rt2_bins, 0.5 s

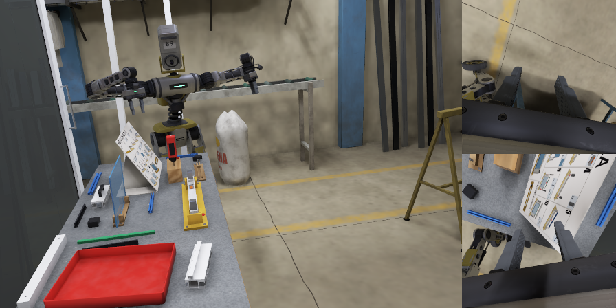R 385 -334 1060, 17 3 -99, 22 -97 1, 45. L 364 402 1062, 21 14 -97, 97 -19 18, 50. Base. Camera 2428 -784 1436, -86 41 -31, 45 89 -8

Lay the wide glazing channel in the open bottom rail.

0 146 33 123 132 117 65 151 128 128 128 128 128 128 140 128 128 128
